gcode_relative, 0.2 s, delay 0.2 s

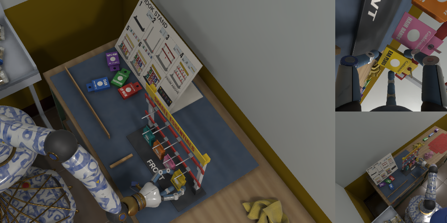R 553 -446 91, 95 1 -30, 30 -1 95, 65, tips 0 -40 146, 36 20 147, -35 20 147. Base. Camera 151 -872 1674, 30 38 -87, 84 -54 5

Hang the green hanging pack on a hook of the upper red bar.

G91 G1 X-18.8 Y9.2 Z5.2 A-0.8 B2.4 C-0.6 S68.3
